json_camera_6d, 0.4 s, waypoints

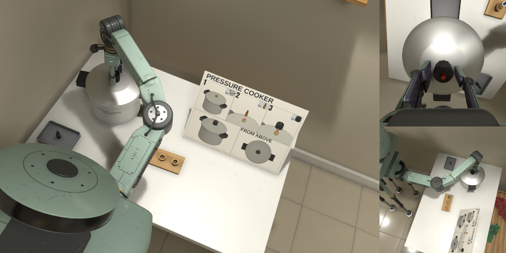R -290 -201 1578, -13 54 83, -11 82 -56, 52. Base. Camera 2185, 13 -55 -83
{"arm": {"position": [-0.290, -0.201, 1.578], "rotation": [0.985, 0.165, 0.042, -0.114, 0.823, -0.557], "gripper": 0.052}, "base": [0.000, 0.000, 0.000]}

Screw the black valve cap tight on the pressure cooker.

{"arm": {"position": [-0.291, -0.200, 1.578], "rotation": [0.666, -0.569, 0.483, 0.734, 0.614, -0.290], "gripper": 0.052}, "base": [0.000, 0.000, 0.000]}
